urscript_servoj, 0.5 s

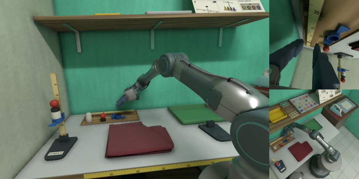R joints 2 64 50 55 66 -101, 820 156 884, 19 74 -65, -97 26 2, 33. Torso joints 96. Base. Camera -111 369 1196, 92 -34 -21, -35 -93 -4
servoj([0.0354, 1.1172, 0.8729, 0.9527, 1.1450, -1.7559])
rq_move(161)
set_torso([0.096])
set_base([0.000, 0.000, 0.0000])

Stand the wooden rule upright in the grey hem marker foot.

servoj([0.0372, 1.1290, 0.8764, 0.9716, 1.1354, -1.7927])
set_base([0.000, 0.000, 0.0001])
